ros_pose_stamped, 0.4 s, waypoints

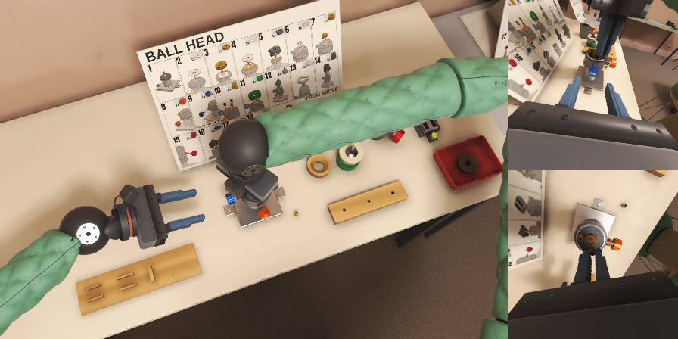R 576 36 123, 0 0 -100, -82 -58 0, 9. L 577 148 107, 9 -93 -35, -100 -9 0, 45. Camera 295 99 950, 36 -10 -93, -26 -97 0
right_pose: {position: {x: 0.5759, y: 0.0362, z: 0.1229}, orientation: {x: 0.889, y: -0.459, z: -0.001, w: 0.001}}
right_gripper: {position: 0.0089}
left_pose: {position: {x: 0.5775, y: 0.1483, z: 0.1074}, orientation: {x: 0.607, y: -0.552, z: 0.422, w: 0.386}}
left_gripper: {position: 0.0452}

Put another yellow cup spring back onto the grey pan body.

right_pose: {position: {x: 0.5754, y: 0.0359, z: 0.1146}, orientation: {x: 0.889, y: -0.459, z: 0.000, w: 0.001}}
right_gripper: {position: 0.0081}
left_pose: {position: {x: 0.5774, y: 0.1485, z: 0.1074}, orientation: {x: 0.607, y: -0.552, z: 0.422, w: 0.386}}
